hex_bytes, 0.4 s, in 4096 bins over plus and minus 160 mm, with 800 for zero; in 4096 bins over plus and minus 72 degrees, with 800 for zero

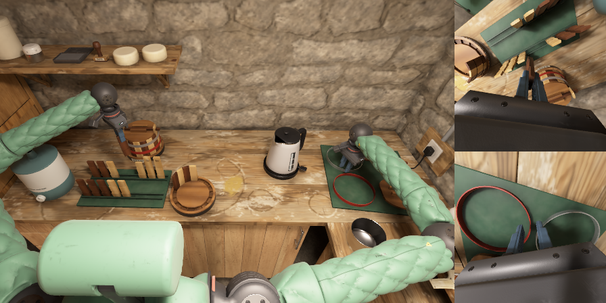R 557 890 803, 0 100 0, -36 0 93, 26. L -445 698 795, 0 100 0, -75 0 67, 8. Base. Camera 1873, 0 70 71, 100 0 0

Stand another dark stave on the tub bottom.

7FA805808800800800C384853927E380580348DFF4800801801
